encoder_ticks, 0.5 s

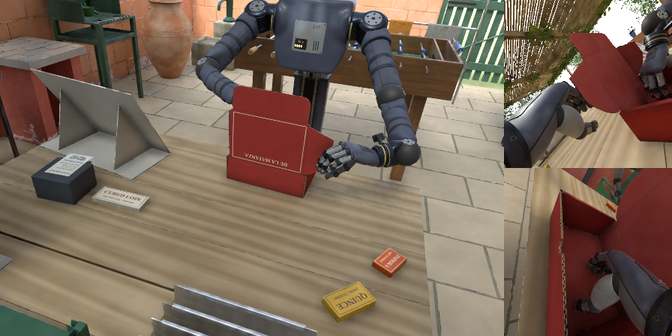R joints 56 22 -69 77 63 -52 -8, 595 -11 797, 1 0 -100, 56 83 1, 68, tips 15 6 125, 21 88 125, 4 89 125, -13 89 122, -27 90 109. L joints 54 22 -18 33 112 -71 -92, 719 200 908, 34 -65 -68, -32 60 -73, 26, tips 15 -26 125, 21 -67 126, 4 -67 126, -12 -68 122, -28 -70 109. Torso joints 672. Base. Camera 1594 269 1422, -81 -26 -52, -33 94 5
2690,2297,1263,2926,2763,1452,1961,68,15,6,125,21,88,125,4,89,125,-13,89,122,-27,90,109,2661,2294,1842,2426,3325,1246,998,26,15,-26,125,21,-67,126,4,-67,126,-12,-68,122,-28,-70,109,672,0,0,2048

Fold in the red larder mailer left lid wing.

2683,2296,1260,2919,2763,1458,1957,69,15,6,124,21,88,125,3,92,126,-13,88,122,-27,90,109,2576,2339,1859,2563,3340,1182,1036,25,15,-26,125,21,-67,126,4,-67,126,-12,-69,122,-28,-70,109,671,0,0,2048
